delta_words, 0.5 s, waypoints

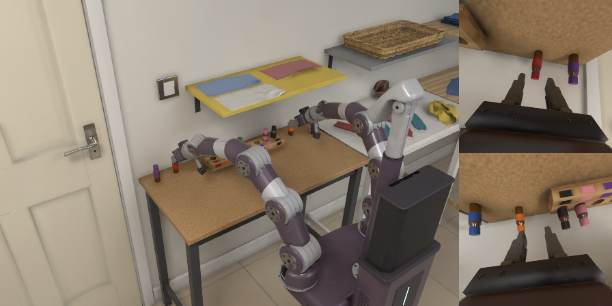R 280 918 1662, -43 63 65, -83 0 -56, 38. L -217 929 1410, -42 65 63, -84 0 -55, 42. Base. Camera 1027, -1 54 84, 100 2 0

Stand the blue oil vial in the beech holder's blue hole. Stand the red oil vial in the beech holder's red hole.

R right 122 down 13 away 57 tipnear 1 cw 1 tipright 1 open 4 L left 13 down 14 away 19 tipaway 0 B500500500
